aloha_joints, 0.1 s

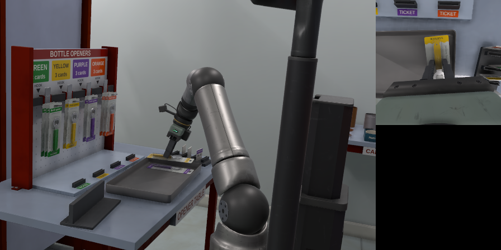R joints 48 43 -18 70 34 66 -82, 444 -524 843, 33 5 -94, 14 -99 -1, 22. Torso joints 340. Base. Camera -153 1003 1279, 32 -93 -19, -94 -34 7
[0.837, 0.744, -0.320, 1.221, 0.598, 1.147, -1.440, 0.20, 0.340, 0.000, 0.000, 0.000]

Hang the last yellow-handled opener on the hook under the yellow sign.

[0.838, 0.745, -0.330, 1.118, 0.617, 1.311, -1.249, 0.00, 0.340, 0.000, 0.000, 0.000]
